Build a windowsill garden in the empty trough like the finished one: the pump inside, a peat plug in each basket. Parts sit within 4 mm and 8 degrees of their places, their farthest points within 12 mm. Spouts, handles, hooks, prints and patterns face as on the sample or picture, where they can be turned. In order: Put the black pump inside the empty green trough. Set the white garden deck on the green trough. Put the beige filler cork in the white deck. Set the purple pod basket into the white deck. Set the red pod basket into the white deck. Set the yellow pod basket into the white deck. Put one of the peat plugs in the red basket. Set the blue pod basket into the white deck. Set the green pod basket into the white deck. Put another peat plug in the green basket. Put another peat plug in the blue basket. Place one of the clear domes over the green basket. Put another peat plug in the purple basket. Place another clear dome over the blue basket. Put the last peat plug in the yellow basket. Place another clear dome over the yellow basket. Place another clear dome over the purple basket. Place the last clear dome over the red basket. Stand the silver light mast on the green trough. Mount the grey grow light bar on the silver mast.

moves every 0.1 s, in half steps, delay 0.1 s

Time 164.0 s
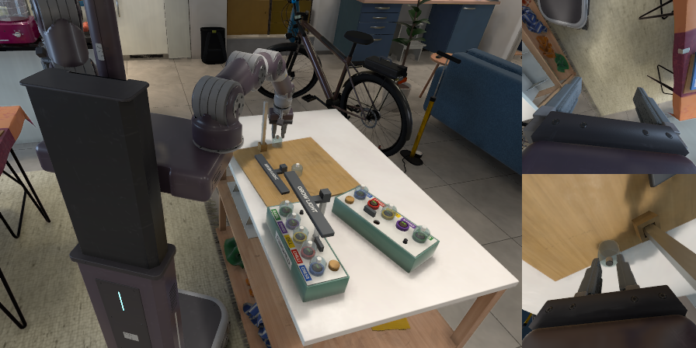C535 R530686584499599517401500490015e511590522 L337627551500600500402500521094e365527505

hold
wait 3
R500492498
R500476498
R506450496500504500500
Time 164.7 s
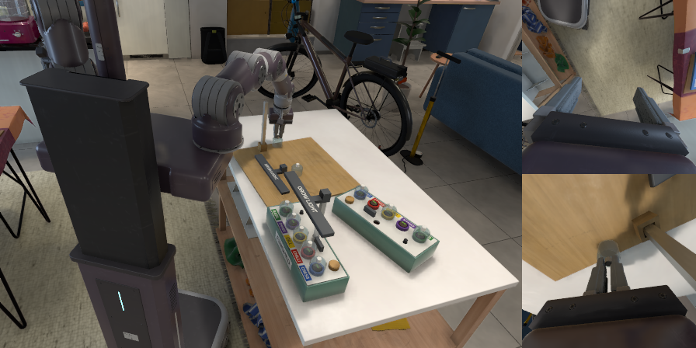C535 R531685584499599517401500490012e511587522 L337627551500600500402500521094e365527505

R514420491500508502500
R533402480500512502500
R556400467500516500500
R577416452498518500500
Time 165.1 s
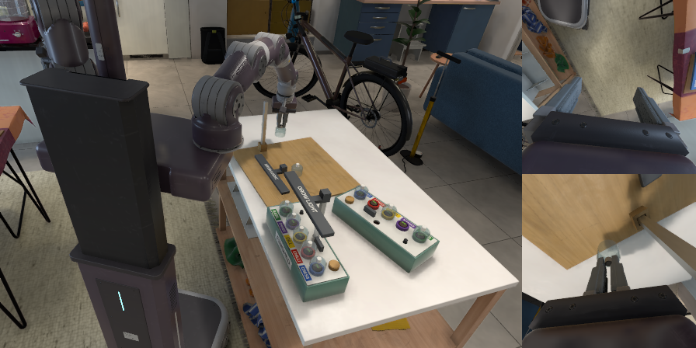C535 R537665580500598518400500498012e513570518 L336627551500600500402500521094e365527505

R593436441498518500500
R604458431498518500500
R606474425498520502500
R604486419500522500500
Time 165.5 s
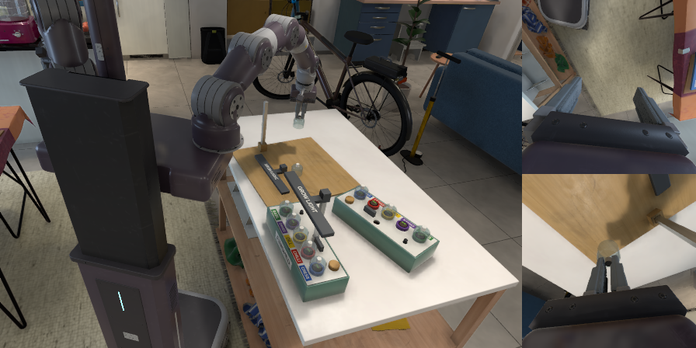C535 R558654567502599517401500512012e523561509 L337627551500600500402500521094e365527505

R600494417500524500500
R597500413498524500500
R595502409498524500500
R591502403498524498500
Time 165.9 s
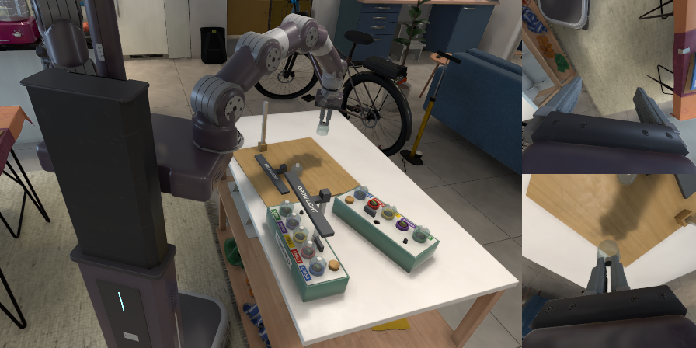C535 R576654552504599516404499527012e534560499 L337627551500600500402500521094e365527505

R585502398500524498500
R579500396500524498500
R574502392498524500500
R568502389498524500500
